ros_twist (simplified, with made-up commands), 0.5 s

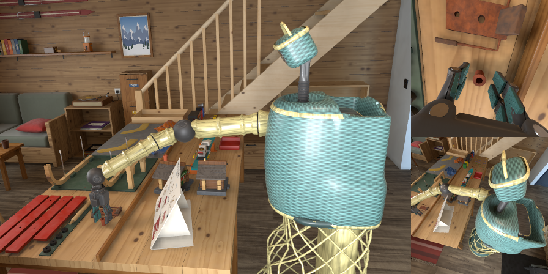R 997 -41 42, 0 -1 -100, -99 17 -1, 52. Base. Camera 297 1369 951, 11 -94 -32, -99 -10 -4

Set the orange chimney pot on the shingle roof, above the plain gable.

twist: {linear: {x: 0.000, y: -0.002, z: -0.016}, angular: {x: 0.00, y: 0.01, z: 0.00}}
gripper: {position: 0.013}
cmd_vel: {linear: {x: 0.000, y: 0.000}, angular: {z: 0.000}}
